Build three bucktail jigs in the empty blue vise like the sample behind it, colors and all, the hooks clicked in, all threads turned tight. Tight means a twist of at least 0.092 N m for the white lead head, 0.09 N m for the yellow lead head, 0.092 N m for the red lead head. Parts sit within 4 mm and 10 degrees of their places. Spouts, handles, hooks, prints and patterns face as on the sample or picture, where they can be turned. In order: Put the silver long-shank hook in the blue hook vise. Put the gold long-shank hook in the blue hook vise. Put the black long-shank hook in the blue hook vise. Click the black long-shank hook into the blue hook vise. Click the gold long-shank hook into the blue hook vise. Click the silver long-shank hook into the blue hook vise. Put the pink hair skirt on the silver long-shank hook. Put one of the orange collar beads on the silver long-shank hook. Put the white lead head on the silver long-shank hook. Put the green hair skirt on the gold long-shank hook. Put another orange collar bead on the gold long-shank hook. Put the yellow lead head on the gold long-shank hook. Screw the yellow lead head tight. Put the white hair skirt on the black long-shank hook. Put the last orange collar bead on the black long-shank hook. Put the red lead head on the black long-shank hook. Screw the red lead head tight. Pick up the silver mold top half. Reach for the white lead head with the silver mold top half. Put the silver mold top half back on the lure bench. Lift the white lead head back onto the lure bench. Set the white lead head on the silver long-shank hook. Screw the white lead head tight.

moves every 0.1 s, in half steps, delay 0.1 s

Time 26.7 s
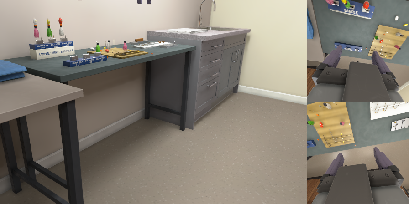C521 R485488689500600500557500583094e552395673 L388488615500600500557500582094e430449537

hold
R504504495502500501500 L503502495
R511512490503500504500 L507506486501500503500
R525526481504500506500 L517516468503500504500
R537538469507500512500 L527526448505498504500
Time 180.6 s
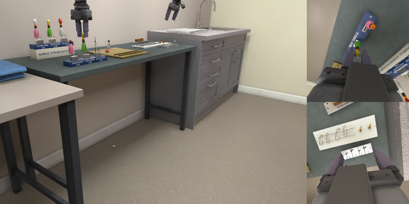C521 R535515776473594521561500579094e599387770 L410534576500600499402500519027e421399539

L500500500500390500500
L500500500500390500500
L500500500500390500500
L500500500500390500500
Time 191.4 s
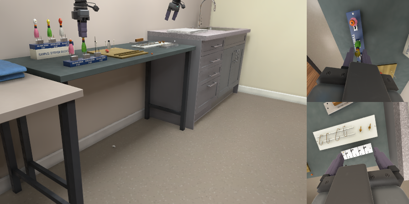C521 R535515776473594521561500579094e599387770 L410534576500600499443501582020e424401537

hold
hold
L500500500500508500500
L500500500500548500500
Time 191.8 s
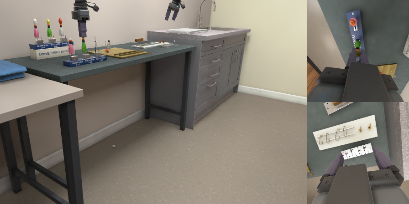C521 R535515776473594521561500579094e599387770 L410534576500600499444501583015e424401537

L500500500500588500500
L500500500500606500500
L500500500500610500500
L500500500500610500500
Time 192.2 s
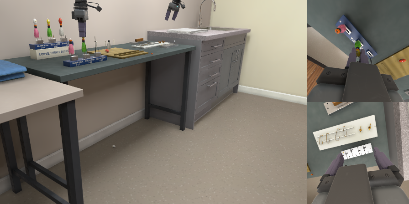C521 R535515776473594521561500579094e599387770 L410534577499600500506500600015e423400538

L500500500500610500500
L500500498500610500500
L500500498498610500500
L498500498498610500500
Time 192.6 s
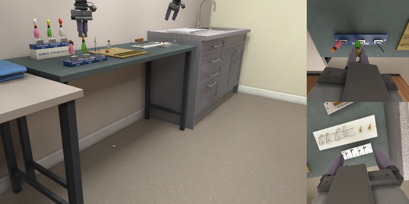C521 R535515776473594521561500579094e599387770 L410534577499600500578500562015e423400538

L498500498500610500500
L498500498500610500500
L498500498498610500500
L498500498500610502500
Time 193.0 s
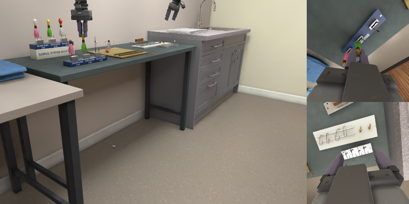C521 R536515776473594521561500579094e599387770 L410534577500600501599500484015e422400538

L497500497500610502500
L497500497498610500500
L497500497500610502500
L497500497500610502500
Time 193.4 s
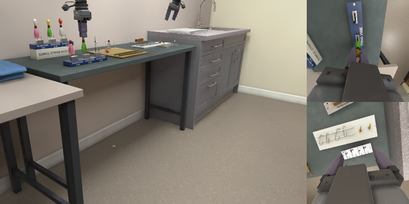C521 R536515776473594521561500579094e599387770 L410534577501600501554500416015e422400539

L494500499500610502500
L494500499500610502500
L494500499500608502500
L494498499500610500500
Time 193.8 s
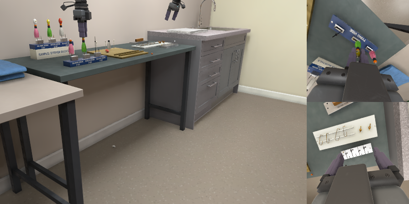C521 R536515776473594521561500579094e599387770 L410534577501600500474501404015e421399539

L496498501500610500500
L496498501500610502500
L496498501500610500500
L496498501500610500500
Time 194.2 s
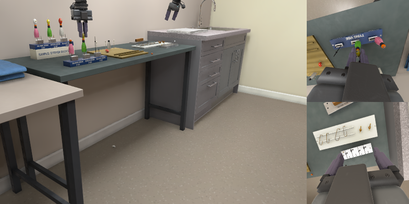C521 R536515776473594521561500579094e599387770 L410534576501600500411501455015e421399539

L498498502502610500500
L498498502502610500500
L498498502500604500500
L498498502500564500500
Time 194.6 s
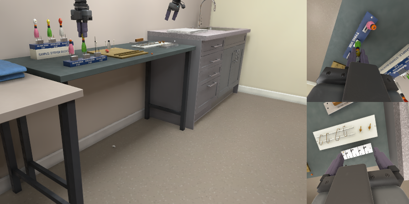C521 R535515776473594521561500579094e599387770 L410534576500600499406501535015e421399539

L500498502500524500500
hold
hold
L500498502500500500512
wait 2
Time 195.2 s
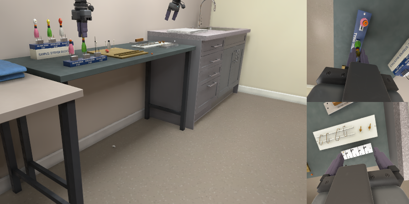C521 R535515776473594521561500579094e599387770 L410534576500600499415501552015e421399539

hold
L500500498
hold
L500500498500492500500
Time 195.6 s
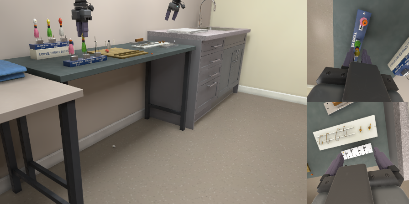C521 R535515776473594521561500579094e599387770 L410534577500600499415501552027e421399539

L500500500500454500500
L500500500500412500500
L500500500500394500500
L500500498500392500500
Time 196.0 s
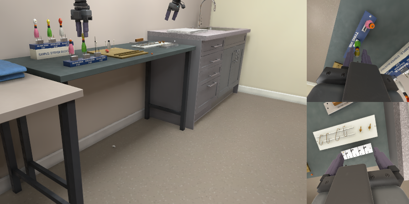C521 R535515776473594521561500579094e599387770 L410534577500600499402501520027e421399539

L500500500500390500500
L500500500500390500500
L500500500500390500500
L500500500500390500500
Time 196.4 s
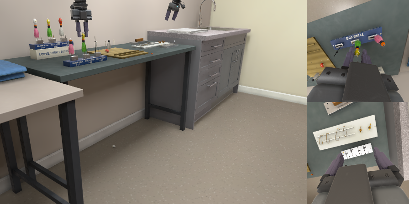C521 R535515776473594521561500579094e599387770 L410534577501600500419501441027e421399539

L500500500500390502500
L500500500500390500500
L500500500500390500500
L498500500500390500500
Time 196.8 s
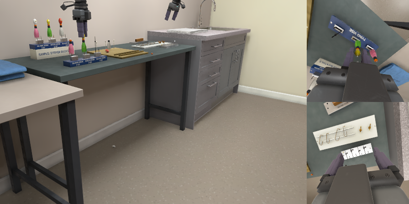C521 R535515776473594521561500579094e599387770 L410534577501600501490501401027e421399539

L500500500500390500500
L502500500500390500500
L500500502500390500500
L500500500500390500500
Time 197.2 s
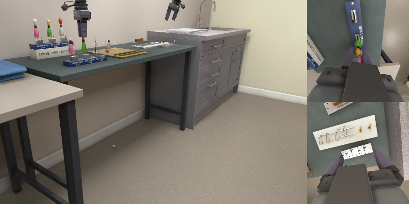C521 R535515776473594521561500579094e599387770 L410534577500600501567501426027e422399538

L500500500500390500500
L500500500500390500500
L500500500500390500500
L500500500500390500500
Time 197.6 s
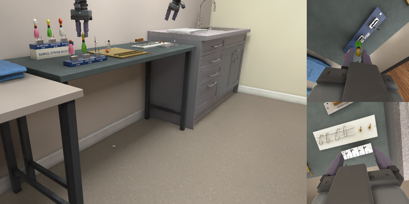C521 R535515776473594521561500579094e599387770 L409534577499600500600501500027e422400538

L500500500500390500500
L502500500500390498500
L500500500500390500500
L500500500500390500500
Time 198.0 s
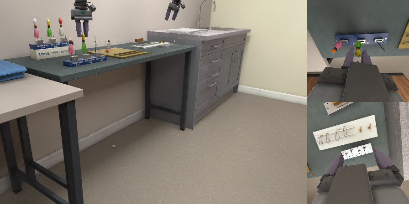C521 R535515776473594521561500579094e599387770 L410534577500600500567500574027e423400538

L500500500500390500500
L500500498500390500500
L500500500500390500500
L500500500500398500500
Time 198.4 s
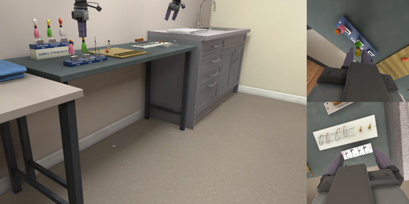C521 R535515776473594521561500579094e599387770 L410534576500600499489501599027e423401538

L500500500500436500500
hold
hold
L500500500500500500473
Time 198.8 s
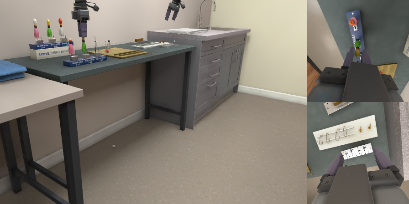C521 R535515776473594521561500579094e599387770 L410534576500600499444501583027e424401537

hold
hold
hold
hold
hold
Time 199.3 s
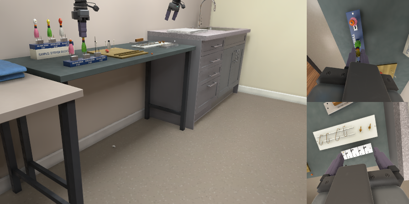C521 R535515776473594521561500579094e599387770 L410534576500600499444501583016e424401537

L500500500500508500500
L500500500500544500500
L500500500500584500500
L500500500500602500500
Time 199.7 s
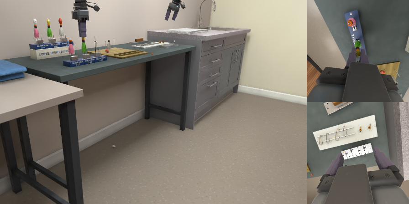C521 R535515776473594521561500579094e599387770 L410534576500600500456500590016e424401537

L500500500500606500500
L500500500500606500500
L500500500500606500500
L500500498500606500500
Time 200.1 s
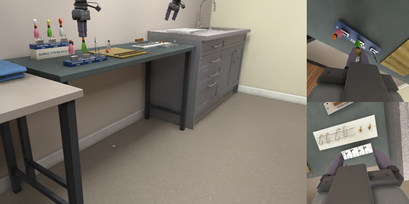C521 R535515776473594521561500579094e599387770 L410534577500600500532500595016e423400538

L498500498500608500500
L498500498500608500500
L498500498500606500500
L498500498500606500500
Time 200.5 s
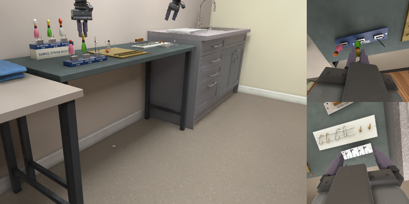C521 R535515776473594521561500579094e599387770 L410534577500600501590500544016e423400538

L498500498500608502500
L498500498500608502500
L497500497500608500500
L496500499500608500500
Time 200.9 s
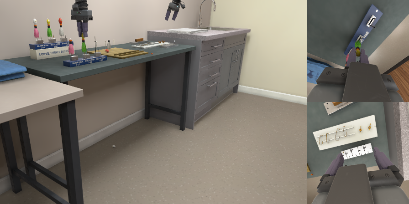C521 R535515776473594521561500579094e599387770 L410534577500600501594500467015e422399538

L498500502500608502500
L500500502500608502500
L500500500500608500500
L500500500500610500500
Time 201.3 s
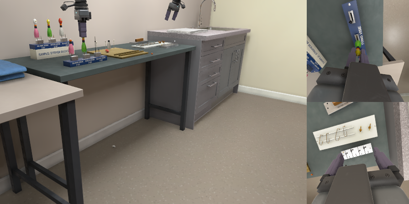C521 R535515776473594521561500579094e599387770 L410534577500600500543500410016e422399539

L500500500500610500500
L500500500500608500500
L500500498500608500500
L502500498500608500500
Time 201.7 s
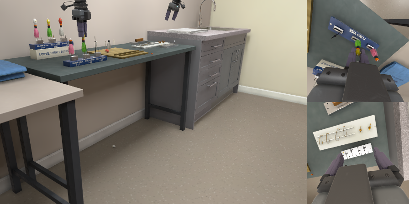C521 R535515776473594521561500579094e599387770 L409534577500600500465500406016e421399539

L503500497500608500500
L498500498500608500500
L498500500500602500500
L498500498498564500500
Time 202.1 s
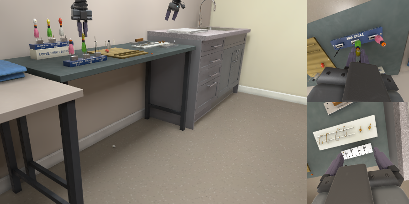C521 R535515776473594521561500579094e599387770 L410534577501600500409501460016e421399539

L499500496498524500500
L498500498
hold
L498500498500502502515
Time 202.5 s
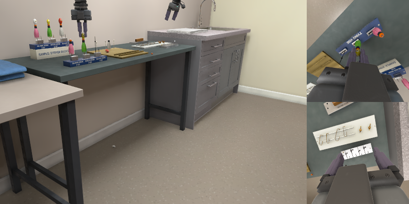C521 R535515776473594521561500579094e599387770 L410534577501600500401501486015e421399539

hold
L498500498500502500500
hold
hold
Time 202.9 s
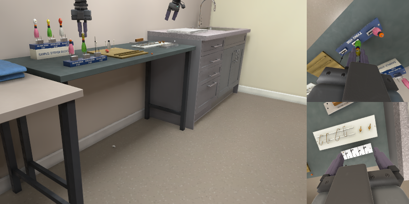C521 R535515776473594521561500579094e599387770 L410534577501600500401501486015e421399539

hold
hold
hold
L500488502
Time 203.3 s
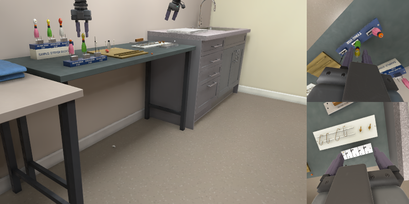C521 R535515776473594521561500579094e599387770 L410534576501600500401501487030e421399539

L499472504500500500504
L499450512500504500500
L504440530500508500500
L509456561500512500500
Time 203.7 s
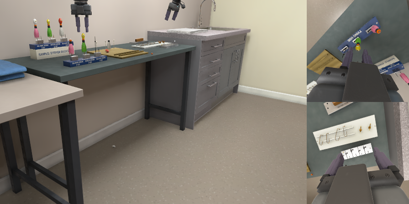C521 R535515776473594521561500579094e599387770 L410526578500600500401500489034e420394539

L515482589500516500500
L515498606500518500500
L513502605500520500500
L513506605500520500500
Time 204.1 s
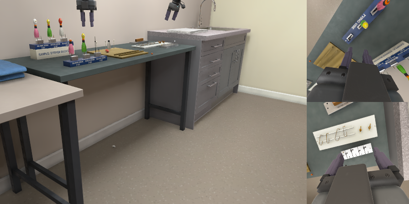C521 R535515776473594521561500579094e599387770 L413522598500600500400500502034e420400541

L513508605500518500500e493592552
L515510606500518500500e490590563
L514512603500520500500
L516514602500520500500
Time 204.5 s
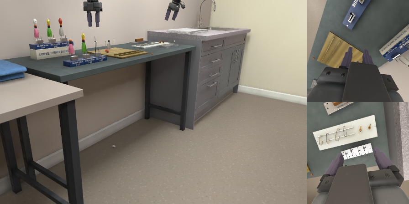C521 R535516776473594521561500579094e599387770 L416524621500600500401500516034e418421551

L514514603500520500500
L514516603500518500500
L514516603500518500500e490548598
L514518602500520500500e486532601
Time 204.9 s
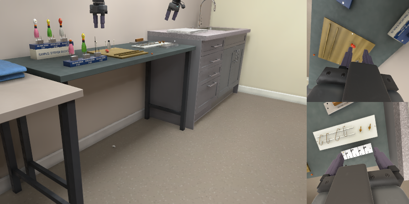C521 R535515776473594521561500579094e599387770 L419527644500600500405500531034e417437570

L512520601500520500500e492530601
L514522602500518500500
L517524600500518500500
L514524595500518500500
